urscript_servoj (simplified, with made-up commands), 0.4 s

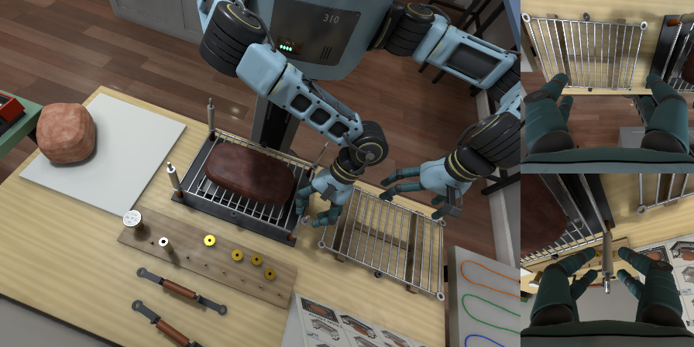R joints 104 -12 -112 71 91 -79 24, 494 84 173, 32 -19 -93, 53 85 1, 29, tips 19 -23 131, 19 22 131, -19 23 131, -19 -23 131. L joints 95 66 -84 108 -85 98 -59, 452 291 254, 1 -1 -100, -20 -98 1, 105, tips 18 61 131, 19 -61 131, -19 -61 131, -19 61 131. Torso joints 703. Base. Camera 741 -85 744, -50 5 -87, -13 98 13
right: servoj([1.8167, -0.2042, -1.9590, 1.2442, 1.5882, -1.3779, 0.4175])
right: rq_move(190)
right: set_thumb([0.019, -0.023, 0.131])
right: set_index([0.019, 0.022, 0.131])
right: set_middle([-0.019, 0.023, 0.131])
right: set_ring([-0.019, -0.023, 0.131])
left: servoj([1.6511, 1.1473, -1.4637, 1.8852, -1.4804, 1.7181, -1.0278])
left: rq_move(15)
left: set_thumb([0.018, 0.061, 0.131])
left: set_index([0.019, -0.061, 0.131])
left: set_middle([-0.019, -0.061, 0.131])
left: set_ring([-0.019, 0.061, 0.131])
set_torso([0.703])
set_base([0.000, 0.000, 0.0000])

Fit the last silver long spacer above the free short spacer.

right: servoj([1.9353, -0.0308, -1.9103, 1.4004, 1.6349, -1.4260, 0.3714])
right: rq_move(188)
right: set_thumb([0.019, -0.022, 0.131])
right: set_index([0.019, 0.022, 0.130])
right: set_middle([-0.019, 0.022, 0.131])
right: set_ring([-0.019, -0.022, 0.131])
left: servoj([1.6527, 1.1443, -1.4630, 1.8832, -1.4795, 1.7204, -1.0266])
left: set_middle([-0.019, -0.060, 0.131])
left: set_ring([-0.019, 0.060, 0.131])
set_torso([0.702])
set_base([0.000, 0.000, -0.0004])
